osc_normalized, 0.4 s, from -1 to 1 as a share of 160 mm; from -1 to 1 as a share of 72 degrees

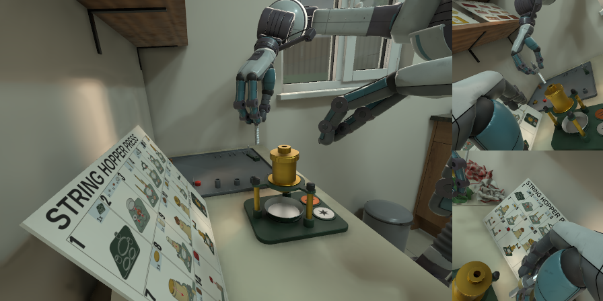R 648 -88 266, 1 0 -100, 74 67 1, 18, tips 22 38 153, 34 75 155, 9 77 155. L 535 192 234, 26 -36 -90, -51 73 -44, 119, tips 21 14 152, 30 -130 154, 6 -130 154. Base. Camera 742 435 344, -1 -95 -30, -100 4 -7

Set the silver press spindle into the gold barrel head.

[-0.266, 0.288, 0.126, -0.002, -0.001, 0.011, 0.95, 0.000, 0.000, 0.000, 0.000, 0.000, 0.000, 0.000, 0.000, 0.000, 0.000, 0.000, 0.000, 0.000, 0.000, 0.000, -1.00, 0.000, 0.000, 0.000, 0.000, 0.000, 0.000, 0.000, 0.000, 0.000, 0.000, 0.000, 0.000]
